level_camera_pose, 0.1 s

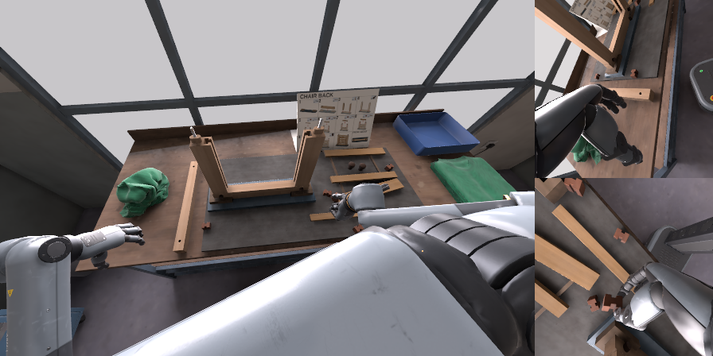R 269 631 332, -19 59 78, 12 81 -58, 6, tips 16 31 123, 25 62 124, 6 45 64, -14 42 57. L -434 566 126, -22 97 -6, -59 -18 -78, 80, tips 17 1 123, 28 -94 125, 6 -95 125, -17 -95 121. Base. Head -24 55. Camera 742, 0 82 57, 100 0 0
R567658333481559578512581442006t500500500i500500500m500500500r500500500 L391642281478597494441482422080t500500500i500500500m500500500r500500500 B500500500 E500500

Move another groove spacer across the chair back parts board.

R565659328495575566504566425000t504518494i498483493r500499501 L391642282478597494441482422080
